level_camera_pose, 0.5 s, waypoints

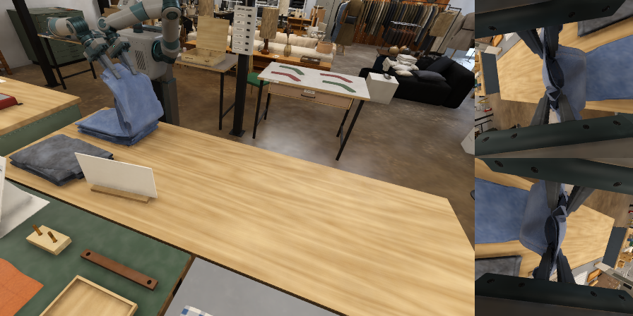R -564 420 1138, 57 79 -22, 74 -61 -27, 13. L -523 428 1234, 49 77 -41, -74 61 27, 18. Base. Camera 1617, 5 61 79, 100 -8 0
R359605535557579478574439473013 L369607558549577459426561527018 B500500500

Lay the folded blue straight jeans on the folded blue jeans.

R341625539563575481572434480007 L350627563556573461428566520010
